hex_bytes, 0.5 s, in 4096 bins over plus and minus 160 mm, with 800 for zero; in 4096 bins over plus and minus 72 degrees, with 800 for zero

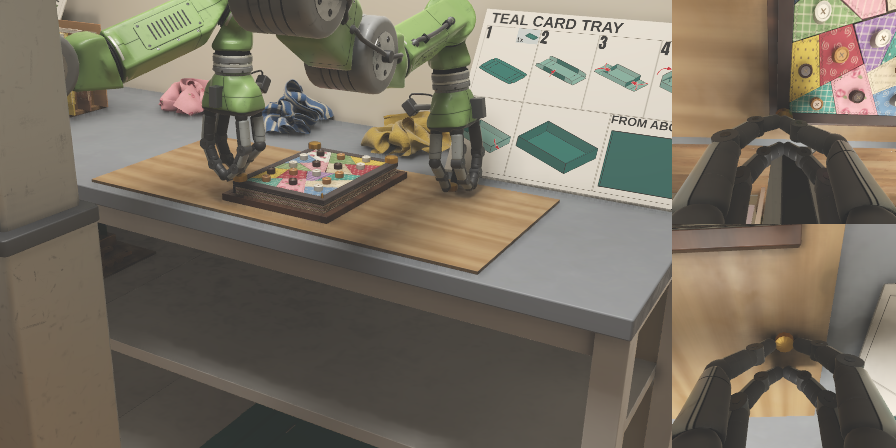R 202 451 1343, 13 99 -8, 54 0 84, 18, tips 18 -16 146, 18 18 146, -18 5 147, -18 -8 147. L -159 416 1296, -3 100 -5, 85 0 -53, 0, tips 18 0 143, 18 -10 144, -18 -5 147, -18 5 147. Base. Camera 476, 0 37 93, 100 0 0

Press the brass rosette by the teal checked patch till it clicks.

7FB81680D80480080EF9E8008008008008008008008008008008008007FE8036E4800800800FFF80C87784580078B85980078186A80088785F800800800
